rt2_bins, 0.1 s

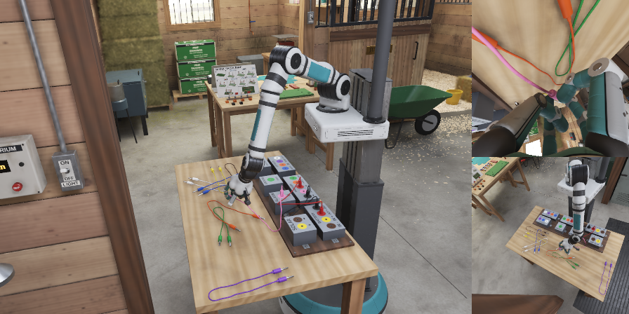R 536 217 78, 34 -39 -85, 67 -53 52, 30, tips 0 28 100, 26 -8 108, 13 16 149, -13 14 148, -26 -8 108. Base. Camera 522 1545 891, 0 -91 -42, -100 3 -5

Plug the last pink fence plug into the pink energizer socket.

0 128 128 130 128 129 128 231 128 128 128 128 128 128 128 128 128 128 128 128 128 128 128 128 128 128
